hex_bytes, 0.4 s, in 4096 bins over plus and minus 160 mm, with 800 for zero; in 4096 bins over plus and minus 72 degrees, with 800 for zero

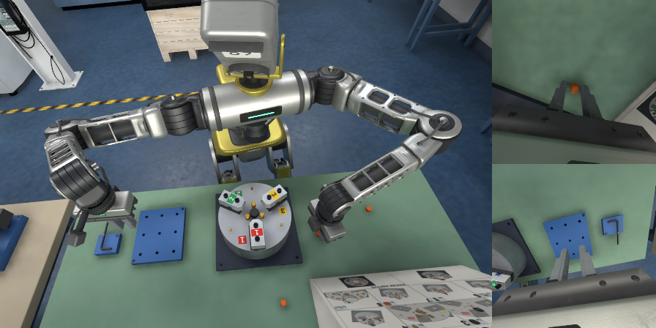R -334 576 243, 0 100 0, -100 0 -6, 20. L 179 739 272, 0 100 0, 32 0 -95, 28. Base. Camera 757, -5 81 58, 100 6 0

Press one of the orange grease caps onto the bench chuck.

800800800800800800D0F7FF801814800800800FFF800800800
